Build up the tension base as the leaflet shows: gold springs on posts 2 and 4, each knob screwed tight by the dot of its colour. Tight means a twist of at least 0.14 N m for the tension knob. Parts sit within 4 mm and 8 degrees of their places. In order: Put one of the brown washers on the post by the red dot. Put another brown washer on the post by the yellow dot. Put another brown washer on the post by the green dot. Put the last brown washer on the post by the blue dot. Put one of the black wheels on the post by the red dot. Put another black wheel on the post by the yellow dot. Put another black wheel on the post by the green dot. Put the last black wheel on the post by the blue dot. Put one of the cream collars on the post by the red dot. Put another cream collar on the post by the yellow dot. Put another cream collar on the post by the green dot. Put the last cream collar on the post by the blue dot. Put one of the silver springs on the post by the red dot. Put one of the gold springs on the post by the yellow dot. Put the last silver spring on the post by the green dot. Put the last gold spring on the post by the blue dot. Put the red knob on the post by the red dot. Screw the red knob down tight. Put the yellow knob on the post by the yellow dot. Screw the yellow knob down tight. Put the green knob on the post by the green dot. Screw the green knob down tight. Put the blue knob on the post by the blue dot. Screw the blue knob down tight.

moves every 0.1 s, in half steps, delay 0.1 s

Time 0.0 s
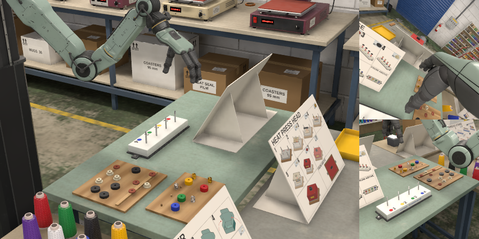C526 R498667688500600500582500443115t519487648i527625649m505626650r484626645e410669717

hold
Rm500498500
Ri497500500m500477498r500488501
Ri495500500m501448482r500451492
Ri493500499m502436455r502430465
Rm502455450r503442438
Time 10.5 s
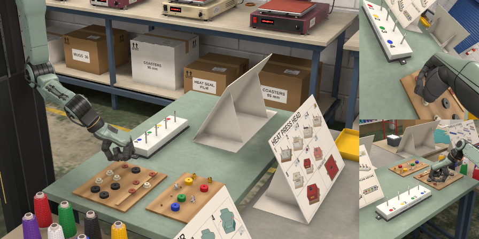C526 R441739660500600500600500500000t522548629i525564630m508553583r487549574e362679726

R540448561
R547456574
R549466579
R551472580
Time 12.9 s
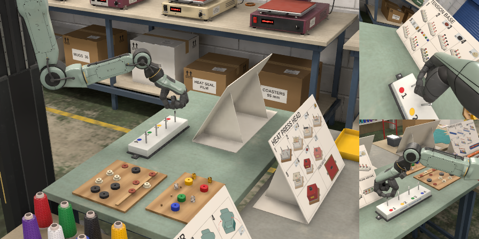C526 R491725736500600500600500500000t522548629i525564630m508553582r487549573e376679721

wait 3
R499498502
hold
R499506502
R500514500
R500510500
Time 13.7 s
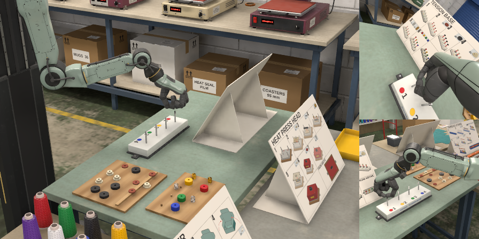C526 R491726737500600500600500500000t522548629i525564630m508553582r487549573e376679721

hold
Rr500500499
hold
R500504500
R500516500
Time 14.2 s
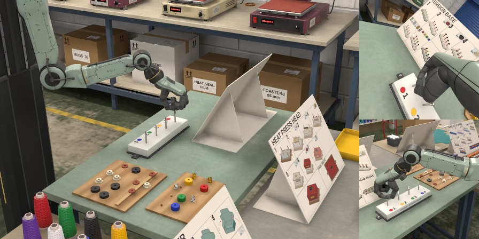C526 R491727737500600500600500500000t522548629i525564630m508553582r487549573e376679721

R500528500r500500501
R501538498m500500501
R501544498r500500502
R501536498
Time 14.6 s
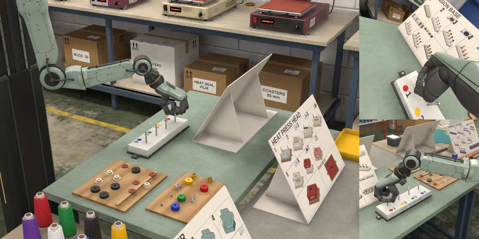C526 R491734737500600500600500500000t523548629i525564630m508553582r487549573e376679721

R498528499m500500504
Rt499502499r500500501
R497526501m500499506
hold
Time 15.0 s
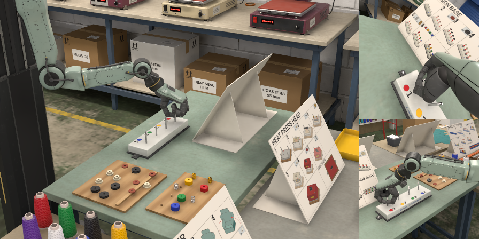C526 R491735737501600500600499500000t524547629i525564630m508553579r486549575e376679721

Rr500500501
R496522503i500501500m500500503
R496512503t498497501i499505501r500499501
R497504501t498489501i498514501m500497507r500499503
R497502501t499485499i498517500m500497507r500499504
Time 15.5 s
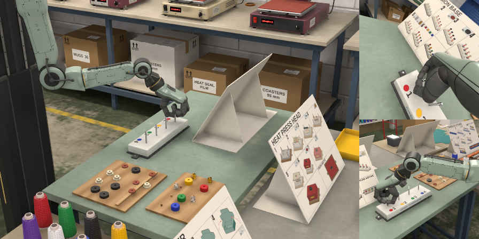C526 R491735737500600501600500500000t523545629i525567631m508553579r487549576e376679721

Rt499485499i498515499m500499507r500500503
Rt500490500m500500506
Rm500501506
R498506504m500501506
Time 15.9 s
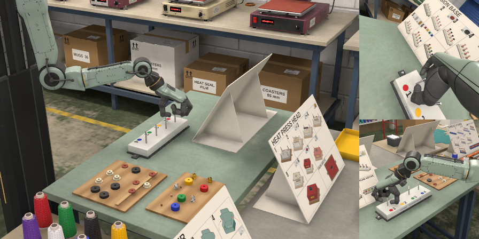C526 R491734736500600500600500500020t522528629i523584630m508550584r487548580e376679721

Rm500502507
Rm500502508
R500502504m500503506
hold
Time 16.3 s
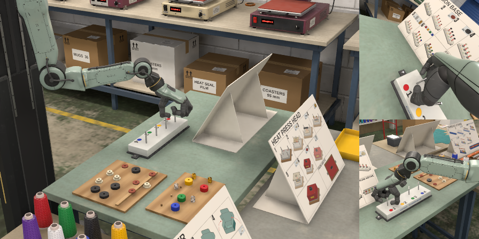C526 R491735736500600500600500500022t522527629i522585630m508553592r487548580e375679721

hold
R499500502m500501501
hold
R499500502m500501500
hold
Rm500500499
R498500495m500499498
R497498487
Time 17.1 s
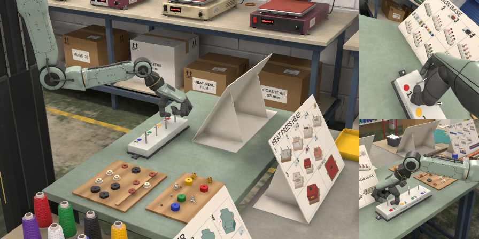C526 R491735737500600500600500500023t522527629i522585630m508556594r487548580e376679721

R498480490m500499498
R499464497m500499498
R500466500m500499498
R500478500m500498498
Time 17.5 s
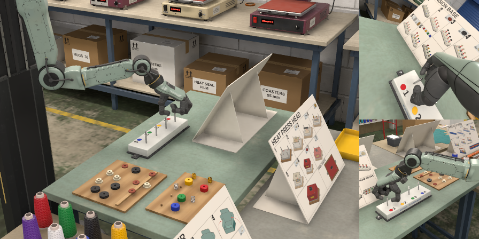C526 R491730735500600500600500500023t522527629i522585630m508554591r487548580e375679721

R500490500m500499499
hold
hold
Rt500504500i500497501
Rt500507500i501494501
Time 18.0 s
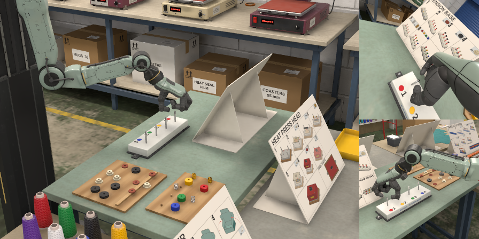C526 R491728735500600500600500500022t522527629i522585630m508553589r487548580e375679721

Rt500510500i501491501
Rt500509500i501494500
Ri501494500
Rt500495499i500498499m500500499r500500499
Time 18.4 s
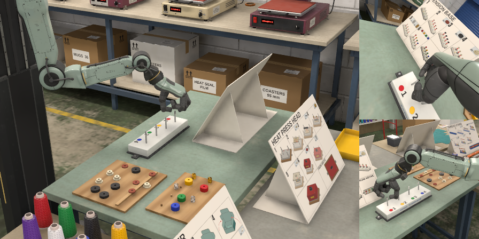C526 R490728735500600500600500500008t522537629i524577631m508553589r487548580e375679721

Ri500498500m500499500r501500500
Rt500498500i500499500m500500501r500500501
Rt500503500i500499500m500500501r500500501
hold
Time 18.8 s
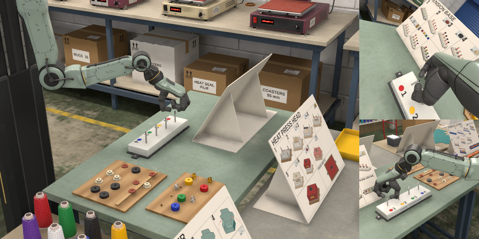C526 R491728735500600500600500500010t522534628i524574631m508552589r487548580e375679721

Rt500500499r500500499
Rt500500499i500498499m500500498r500500498
R500504500t500500501i500499500m500500499r500500499
R500514500t500499501m500500501
R500522500t500501500i500499499m500500499r500500499
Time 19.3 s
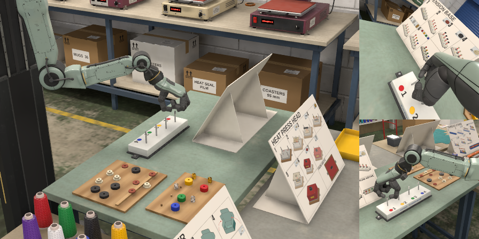C526 R491728735500600500600500500007t522536628i524572630m508552588r487548579e375679721

R500524500t500501500i500501500m500500501r500500501
R500522500i500500499
R500522500t500501500i500499500m500500499r500500499
R500522500m500500497r500500497
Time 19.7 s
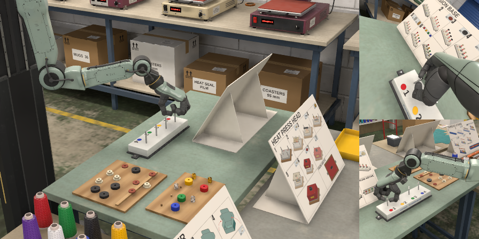C526 R491733735500600500600500500006t522537629i524573630m508552589r487548580e375679721

R500524500i500499500m500500497
R498518499t500502500i500501500m500500502r500500502
R500508500
hold
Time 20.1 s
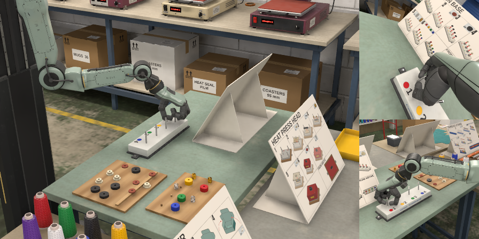C526 R491738735500600500600500500005t522538628i524572630m508552587r487548577e375679721

hold
hold
Rt500496500i499504500
Rt500492501i499508500
Rt500491501i499509500
